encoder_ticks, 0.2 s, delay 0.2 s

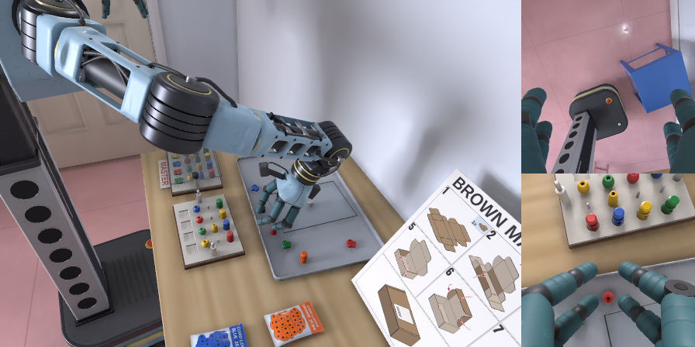R joints 71 66 -98 72 104 -90 -65, 367 -434 58, -46 18 -87, 37 93 0, 18, tips 19 -17 131, 19 17 131, -19 18 131, -19 -18 131. L joints 109 117 -97 125 -92 103 -14, 276 478 247, 0 0 -100, 93 -38 0, 112, tips 19 66 131, 19 -66 131, -19 -66 131, -19 66 131. Torso joints 730. Base. Camera 99 -921 660, 34 68 -65, 90 -45 1
2851,2803,929,2870,3230,1028,1306,18,19,-17,131,19,17,131,-19,18,131,-19,-18,131,3284,3379,941,3472,1005,3214,1891,112,19,66,131,19,-66,131,-19,-66,131,-19,66,131,730,0,0,2048

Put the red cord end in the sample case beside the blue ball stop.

2813,2773,929,2827,3233,1067,1283,19,19,-18,131,19,17,132,-19,18,131,-19,-18,131,3284,3380,941,3472,1005,3214,1890,112,19,66,131,19,-66,131,-19,-66,131,-19,66,131,730,0,0,2048
